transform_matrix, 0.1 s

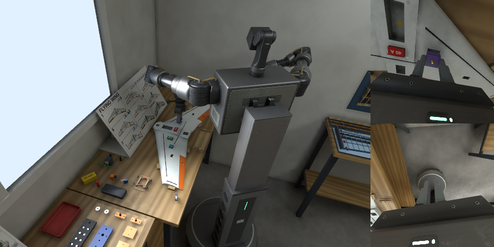R 402 -287 171, 0 0 -100, -37 -93 0, 12. L 494 246 72, 0 0 -100, 84 -54 0, 33. Base. Camera -838 576 1116, 75 -21 -62, -24 -97 4
right matrix: 0.930 -0.366 0.001 0.402 -0.366 -0.930 0.000 -0.287 0.001 0.000 -1.000 0.171; gripper: 0.012
left matrix: 0.536 0.844 -0.004 0.494 0.844 -0.536 0.002 0.246 0.000 -0.004 -1.000 0.072; gripper: 0.033
base: 0.000 0.000 0.000

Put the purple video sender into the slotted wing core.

right matrix: 0.930 -0.366 0.002 0.402 -0.366 -0.930 -0.001 -0.286 0.002 0.000 -1.000 0.171
left matrix: 0.528 0.849 0.007 0.495 0.849 -0.528 -0.001 0.245 0.002 0.006 -1.000 0.063; gripper: 0.000
